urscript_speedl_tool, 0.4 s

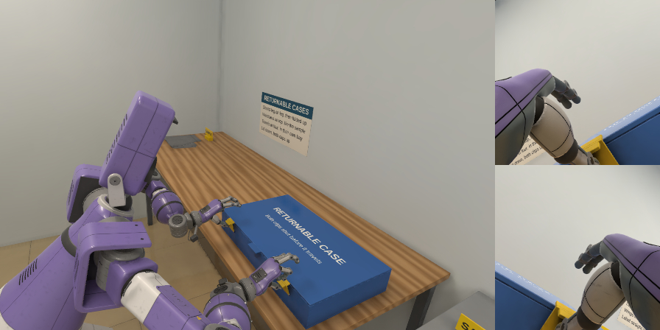R 163 662 780, 78 45 43, 40 -89 22, 82, tips 15 -2 124, 24 95 125, 7 96 125, -10 40 66. L -23 661 1111, 78 45 44, -40 89 -22, 83, tips 15 2 125, 24 -95 126, 6 -96 125, -10 -40 66. Base. Camera 789, 2 37 93, 100 -6 0

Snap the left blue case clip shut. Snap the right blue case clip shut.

speedl(in_tool([0.001, 0.011, 0.003, 0.00, 0.00, 0.00]), a=5) # right
rq_move(36) # right
set_thumb([0.000, 0.000, 0.000]) # right
set_index([0.000, 0.000, 0.000]) # right
set_middle([0.000, 0.000, 0.000]) # right
set_ring([0.000, 0.000, 0.000]) # right
speedl(in_tool([-0.001, -0.010, 0.003, 0.00, 0.00, 0.00]), a=5) # left
rq_move(37) # left
set_thumb([0.000, 0.000, 0.000]) # left
set_index([0.000, 0.000, 0.000]) # left
set_middle([0.000, 0.000, 0.000]) # left
set_ring([0.000, 0.000, 0.000]) # left
set_base([0.000, 0.000, 0.000])
